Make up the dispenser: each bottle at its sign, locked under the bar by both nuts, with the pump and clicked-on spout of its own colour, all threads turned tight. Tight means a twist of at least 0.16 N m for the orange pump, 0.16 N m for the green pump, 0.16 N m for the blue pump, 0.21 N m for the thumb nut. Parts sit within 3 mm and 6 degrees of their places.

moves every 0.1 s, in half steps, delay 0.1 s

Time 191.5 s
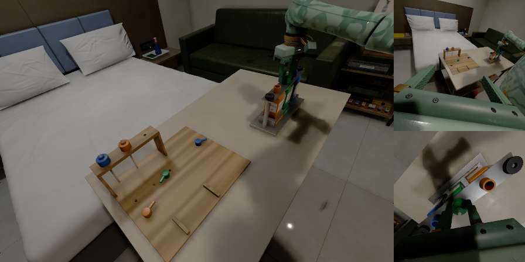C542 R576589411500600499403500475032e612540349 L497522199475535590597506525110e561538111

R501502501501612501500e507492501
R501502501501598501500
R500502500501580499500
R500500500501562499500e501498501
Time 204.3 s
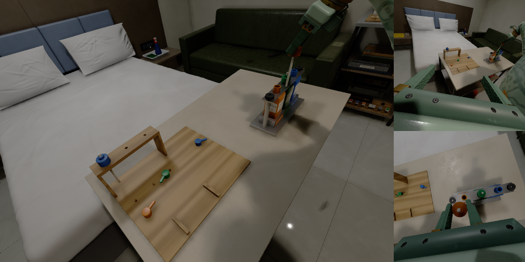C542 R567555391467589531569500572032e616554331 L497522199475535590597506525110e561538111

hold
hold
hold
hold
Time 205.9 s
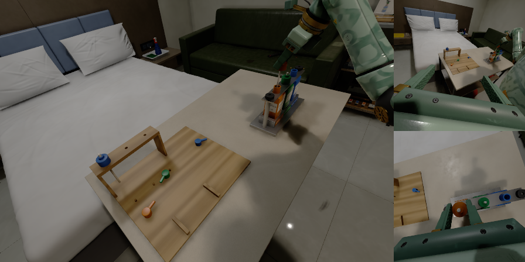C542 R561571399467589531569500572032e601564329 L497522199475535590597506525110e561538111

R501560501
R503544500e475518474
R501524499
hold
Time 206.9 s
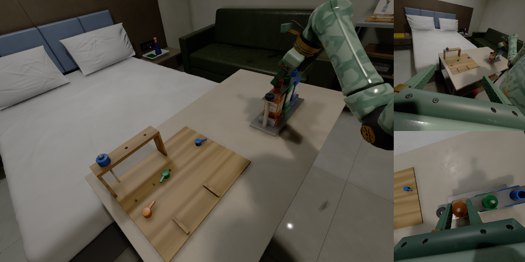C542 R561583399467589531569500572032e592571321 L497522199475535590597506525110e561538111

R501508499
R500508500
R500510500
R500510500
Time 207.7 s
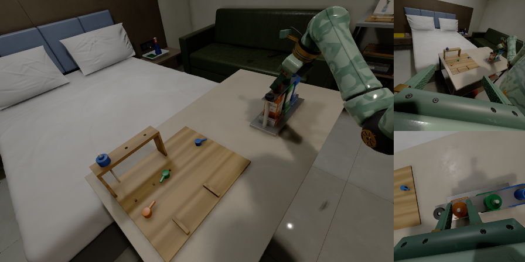C542 R561587399467589531570500572032e591572319 L497522199475535590597506525110e561538111

R500498500500500500514
hold
hold
hold
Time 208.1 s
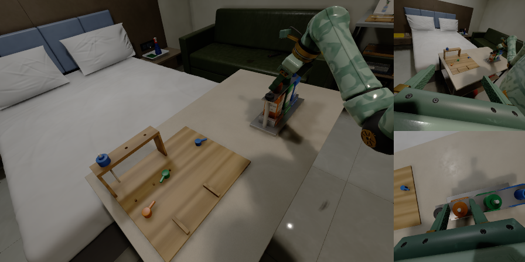C542 R561587399467589531570500572046e591572319 L497522199475535590597506525110e561538111

R500502500496500496500
R501502499487500488500e500490527
R503502497481500480500e513480542
R503502497478500477500e535466554
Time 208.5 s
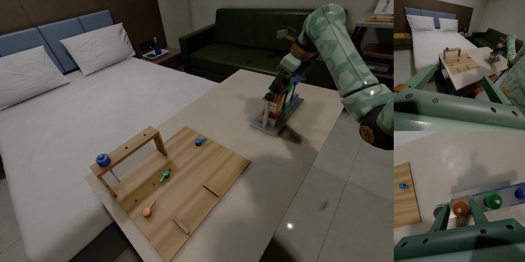C542 R561587398472593526569501572046e591571321 L497522199475535590597506525110e561538111

R504502496476500476500e551454560
R504500496475500474500e554444566
R504500496476500476500e551436566
R504500496478500477500e544432565
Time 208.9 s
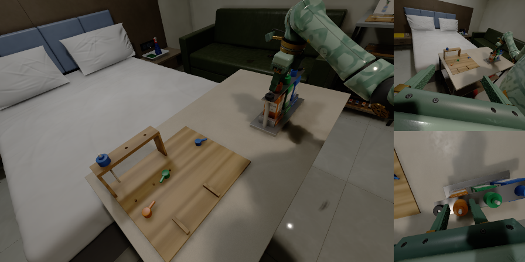C542 R562588398493599507570500572046e602559337 L497522199475535590597506525110e561538111

R504500496482500484500
hold
hold
R500498500500500500500
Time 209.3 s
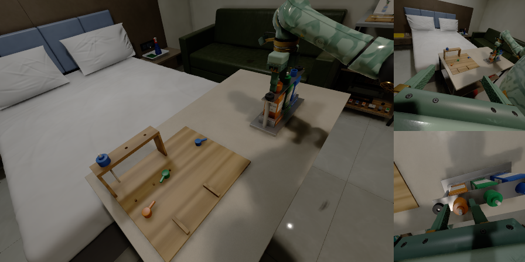C542 R562588397500600500570500572046e606552343 L497522199475535590597506525110e561538111

hold
hold
R501502501e509492502
R501502501500500500460e511488502
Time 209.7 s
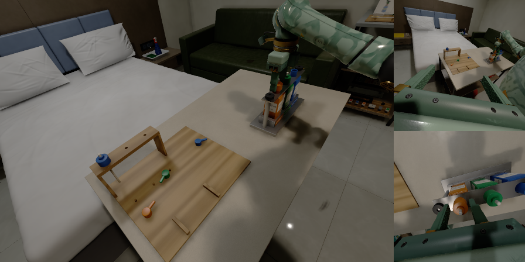C542 R562588397500600499570500572046e606552343 L497522199475535590597506525110e561538111

R503502500500498500460e507492501
R501500499500498500466
R500500500500500500500
R500500500500508500500
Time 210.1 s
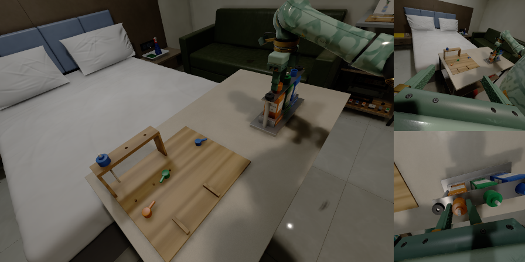C542 R563588397500600499569500572032e607551343 L497522199475535590597506525110e561538111

R500500500500546500500
R500500500500588500500e512488505
R500502500500612500500
R500502500500616500500e514486505
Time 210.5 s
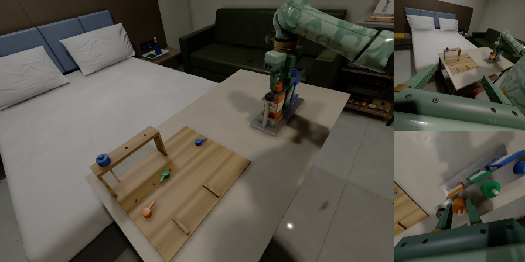C542 R563588397500600499593500537032e609549344 L497522199475535590597506525110e561538111

R500502500500616500500
R500502500500616500500e512484505
R500502500500616500500
R499502499499614501500
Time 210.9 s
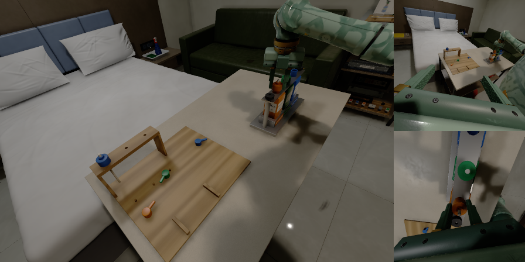C542 R563588397500600500589500455032e612545345 L497522199475535590597506525110e561538111

R499502499499614501500e510484507
R499502499499616501500
R497502500499616501500e507486507
R497502500499616501500
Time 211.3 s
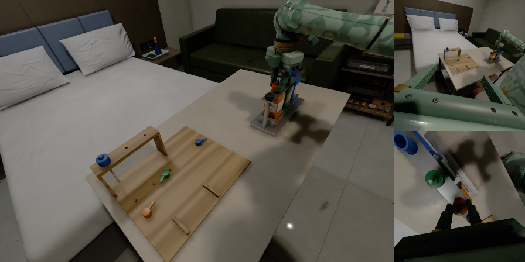C542 R563588397500600500527500404032e614541347 L497522199475535590597506525110e561538111

R497502500499616501500e506486505
R497502500499616501500e503492503
R497502500499616501500e497506497
R497502500499616501500e499504499
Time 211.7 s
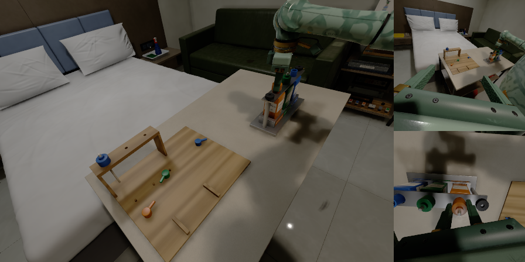C542 R563588397501600500438500422032e615538348 L497522199475535590597506525110e561538111

R499502499499616501500
R499502499500614503500e498506496
R497502500500614503500e495514493
R497502500500608503511
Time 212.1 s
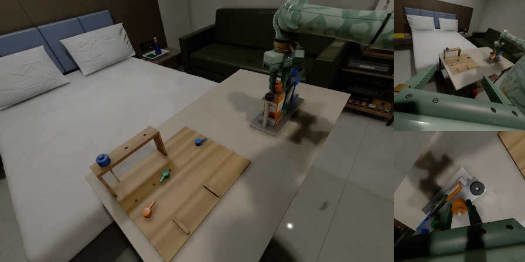C542 R563588397501600500400501493032e615538348 L497522199475535590597506525110e561538111

R499502501500570503500
R499500501500528503500
hold
R501498499499492501500
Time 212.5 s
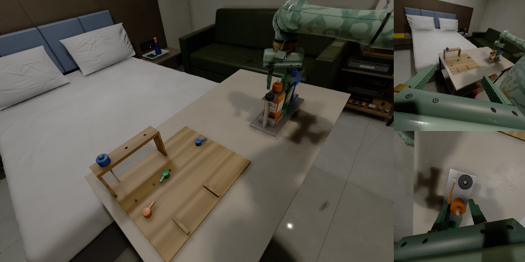C542 R563589397500600500403500525043e616537349 L497522199475535590597506525110e561538111

R501500499499452501500e494514495
R500500500500410500500
R499500501500388500500e490520493
R500498500500384500500
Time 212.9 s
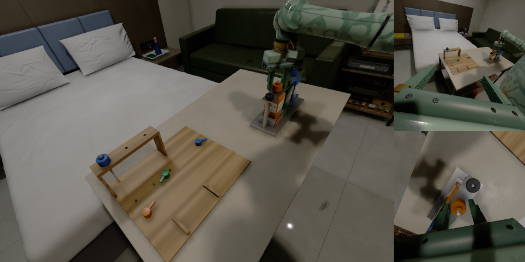C542 R563589397500600499404500472043e615540347 L497522199475535590597506525110e561538111

R501500501500384500500e490520491
R501500501503386500500
R500500500503386500500e488520492
R501498499500384500500
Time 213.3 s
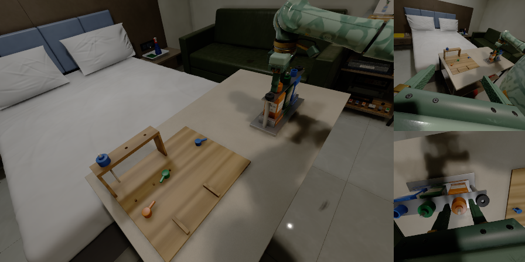C542 R563589397500600500456500410043e613544346 L497522199475535590597506525110e561538111

R500498500500384500500e487520493
R500500500500384500500
R500500500501384499500e486520492
R500500500501384499500
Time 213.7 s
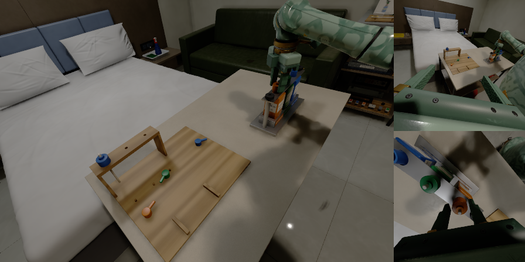C542 R563589397500600499528499404043e611547345 L497522199475535590597506525110e561538111

R500500500500386500500e484520491
R501500501500386500500
R501500501500384500500
R500500500500384500500e499502499
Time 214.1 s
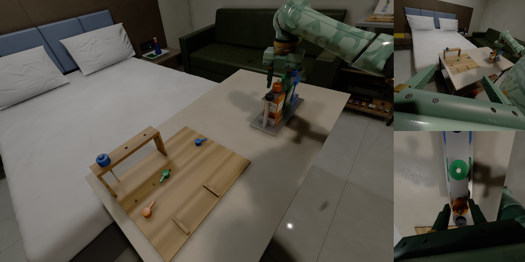C542 R563589397500600499590500457043e607550343 L497522199475535590597506525110e561538111

R501498499501384501500
R500498500501384501500e503498500
R500500500500384500500
R500500500501392499500
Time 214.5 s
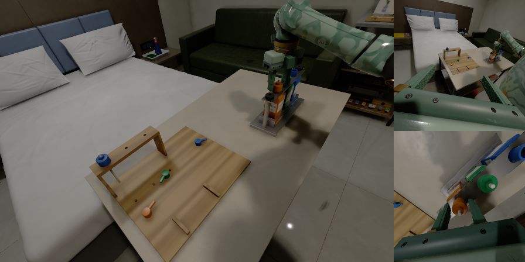C542 R563589397500600499588500548043e607551343 L497522199475535590597506525110e561538111

R500500500500432500500
R500498500500474500500
hold
hold
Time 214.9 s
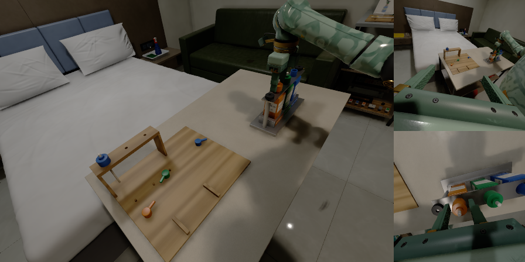C542 R563589397500600499569500572043e606551343 L497522199475535590597506525110e561538111

R500500500500500500460
R500500500500500500460
R500500500500500500468
hold
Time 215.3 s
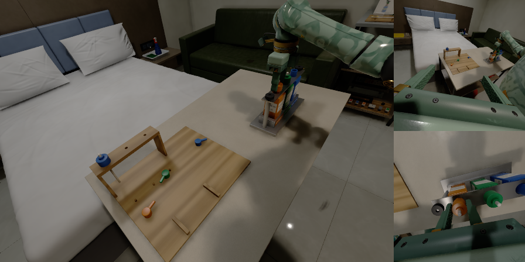C542 R563589397500600499569500572032e606551343 L497522199475535590597506525110e561538111

R500500500500508500500
R500500500500548500500
R500500500500590500500e513488504
R501500499499610501500
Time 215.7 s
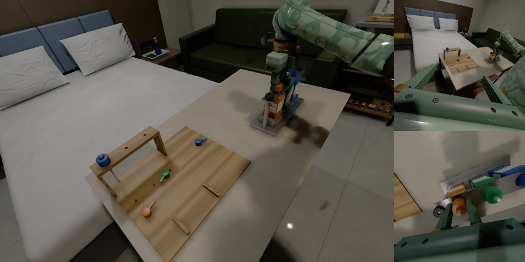C542 R563589397501600500589500546032e608550344 L497522199475535590597506525110e561538111

R499500499499614501500
R499500499499616501500e514484505
R499500499499616501500
R499500499500616500500e510488504
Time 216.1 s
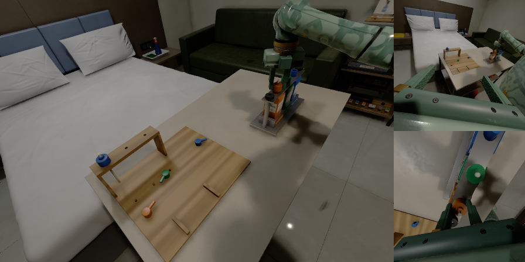C542 R563589397500600500594499465032e611546345 L497522199475535590597506525110e561538111

R499500499500616500500
R499502499499616501500
R499502499500616503500e510486504
R499502499501616501500
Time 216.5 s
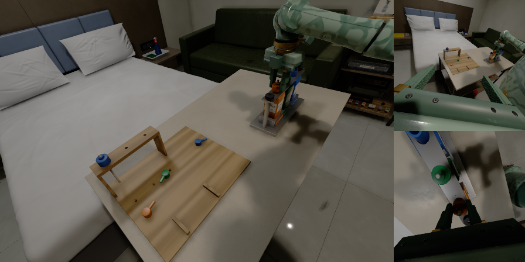C542 R563589397501600499546499411032e613543346 L497522199475535590597506525110e561538111

R497502500500616500500e507488504
R497502500499614501500
R497502500500614500500
R497502500501616501500e507486504
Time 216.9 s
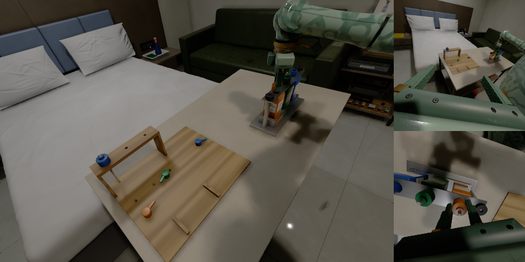C542 R563589397501600499456500410032e615538348 L497522199475535590597506525110e561538111

R499502501501616501500e498508496
R499502501501616501500e497512494
R499502501500616500500
R499502501500616500500e501496501
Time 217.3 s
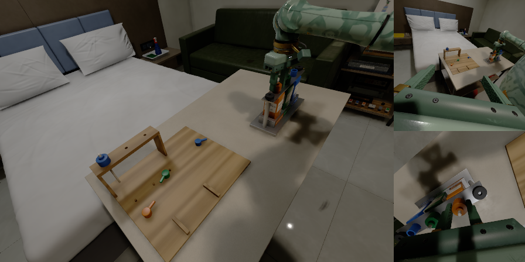C542 R563589397501600499404501473032e616537349 L497522199475535590597506525110e561538111

R500502503500608503512e495514493
R501502501500570503500
hold
R499502501500504500500
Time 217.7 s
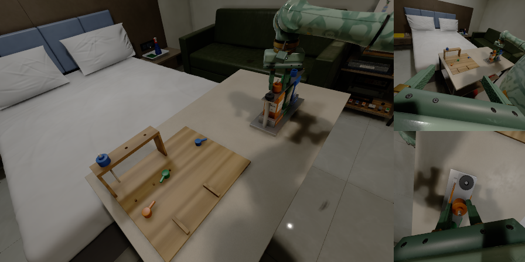C542 R563589397500600500403500524032e615539348 L497522199475535590597506525110e561538111

hold
hold
R501500501500492500500
R503498500501452501500e495514493
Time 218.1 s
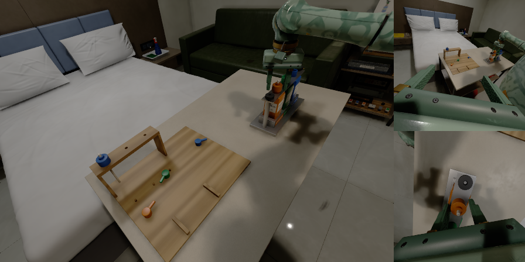C542 R562589397500600499403501524044e615539348 L497522199475535590597506525110e561538111

R501498499501410501500
R500500500500390500500e488522492
R500500500500386500500
R500500500500384500500e490518493
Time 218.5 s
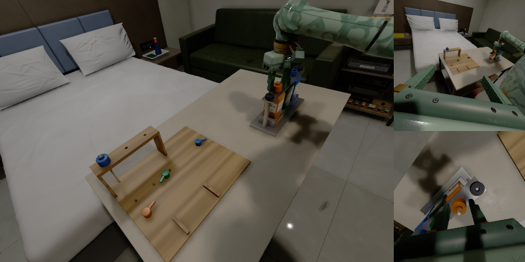C542 R563589397500600500407500462044e614542347 L497522199475535590597506525110e561538111

R500498500500384500500
R501498501501384499500e487518493
R500500500501384499500
R500500500500384500500e486520492
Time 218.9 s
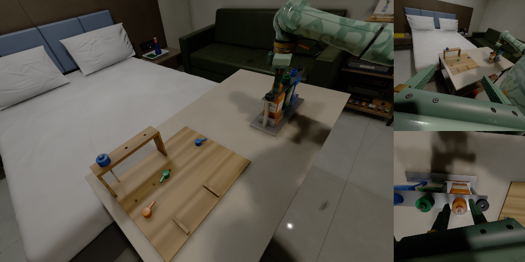C542 R563589397500600500476500403044e611546345 L497522199475535590597506525110e561538111

R500500500500384500500
R501500501500384500500e486518492
R503500500501386499500
R500500500500386500500e486518492
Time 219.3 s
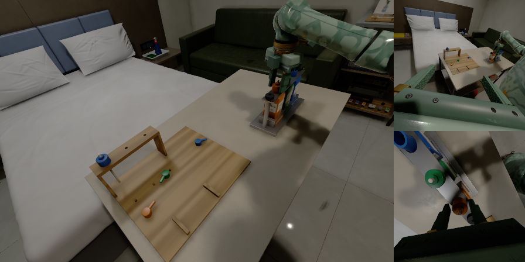C542 R563589397500600499548499412044e609549344 L497522199475535590597506525110e561538111

R500498500500384500500
R500498500501384501500e499504499
R500500500501384501500
R500500500501384499500
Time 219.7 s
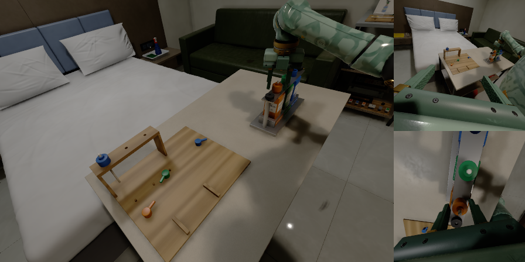C542 R563589397500600499597500476044e607551343 L497522199475535590597506525110e561538111

R500500500501384499500e500498500
R500500500500386500500
R500498500500392500500
R500498500500430500500
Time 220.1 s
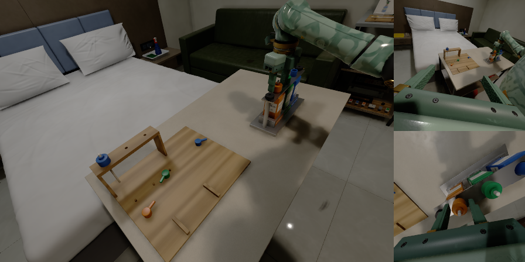C542 R563589397500600499577500563044e607552343 L497522199475535590597506525110e561538111

R500500500
hold
hold
R500498500500500500460
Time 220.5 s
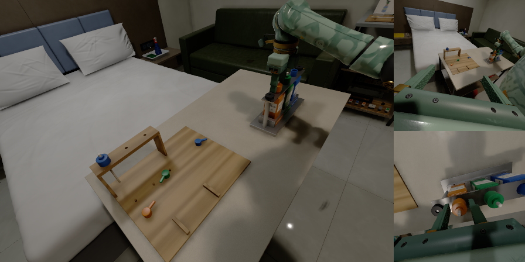C542 R563589397500600499569500572044e606552343 L497522199475535590597506525110e561538111

R500498500500500500460
R500500500500500500468
hold
R501498499500508500500
R501500499500546500500e504496501
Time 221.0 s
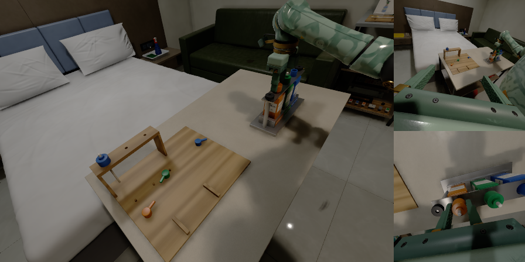C542 R563589397500600500570500572031e606552343 L497522199475535590597506525110e561538111

R500500500500588500500
R500500500499612501500e513486507
R500500500500616503500
R499500499500616503500e512486505
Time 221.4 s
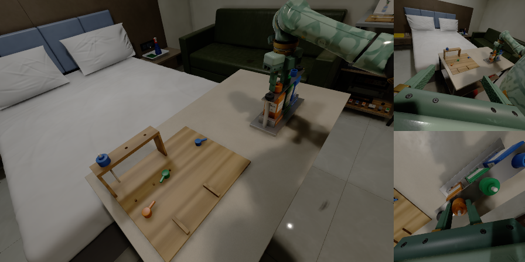C542 R563589397501600500596499527031e608550344 L497522199475535590597506525110e561538111

R497500500499614501500
R499500499499616501500e510486507
R499500499500616500500
R499500499501616501500e510488504
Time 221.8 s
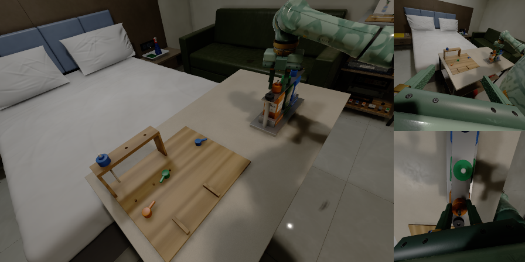C542 R563589397501600499585499447031e611546345 L497522199475535590597506525110e561538111

R499500501500616503500
R499500501500616503500e509486505
R497500500500616500500
R497500500501614501500e507488504
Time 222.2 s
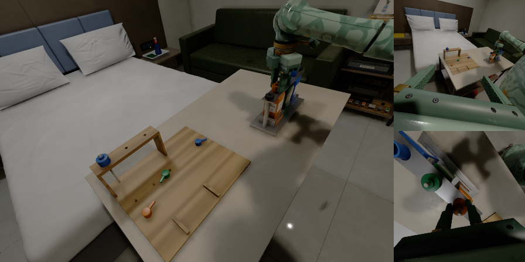C542 R563589397500600499517499401031e613542347 L497522199475535590597506525110e561538111

R500500500501614501500
R500500500501616501500e507488504
R499500501500616500500
R499500501500616500500e503492503
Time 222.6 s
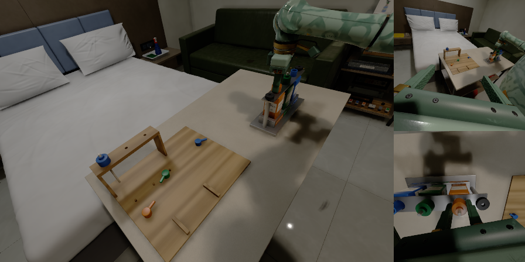C542 R563589397500600499430500428031e615538348 L497522199475535590597506525110e561538111

R500500500500614500500e497510494
R500500500501598501500
R500500500501580501500
R500500500500562500500e503494503
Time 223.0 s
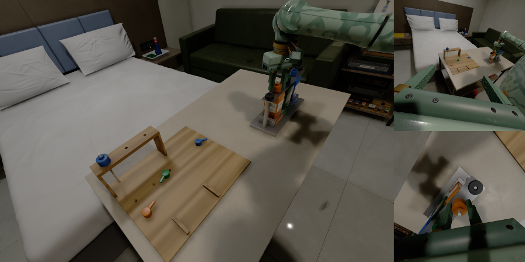C542 R563590397500600500400500495031e616538348 L497522199475535590597506525110e561538111

R500500500499548501500
R499500501500528503500
hold
hold
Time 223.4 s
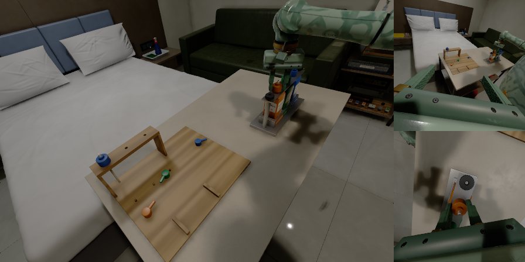C542 R563590397501600499403501523031e616537349 L497522199475535590597506525110e561538111

hold
R499500501500508500500
R499500501500516500500
hold
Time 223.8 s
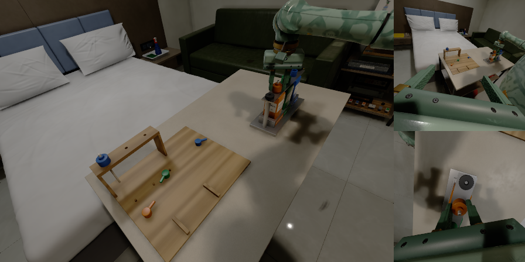C542 R563590397501600499403501525031e616537349 L497522199475535590597506525110e561538111

R500500500500506503500
hold
hold
R497500500500502500515
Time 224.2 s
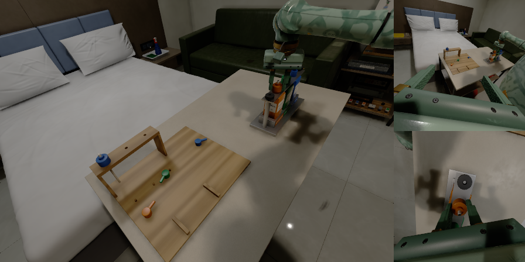C542 R563590397501600499405501530031e616537349 L497522199475535590597506525110e561538111

hold
R500500500
R503500500500500503500
R503498500500492503500
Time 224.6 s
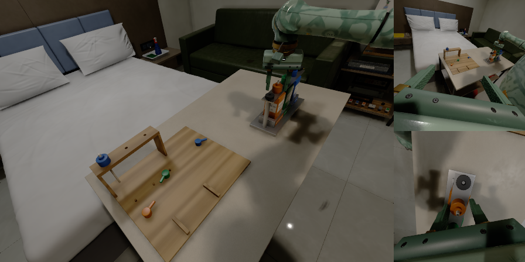C542 R562590397501600499405501531046e616537349 L497522199475535590597506525110e561538111

R500498500500454500500
R500498500500412500500e490516496
R500496500500390500500
R500496500500386500500e491518492
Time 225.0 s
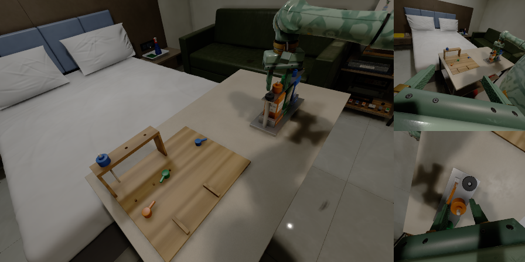C542 R563589397500600499401500489046e615539348 L497522199475535590597506525110e561538111

R500494500500386500500
R500496500500386500500e491516495
R500496500501384501500
R500496500503384500500e490520493
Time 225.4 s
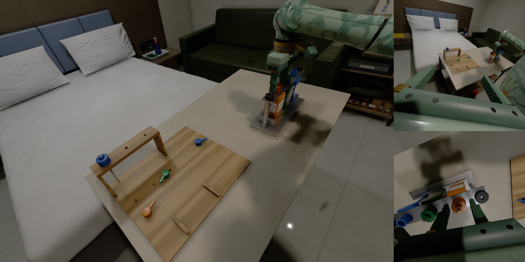C542 R563589397500600499433499426046e614541347 L497522199475535590597506525110e561538111

R501496501501386499500
R501496501501386499500e487518493
R500496500500386500500
R500496500500386500500e486518492
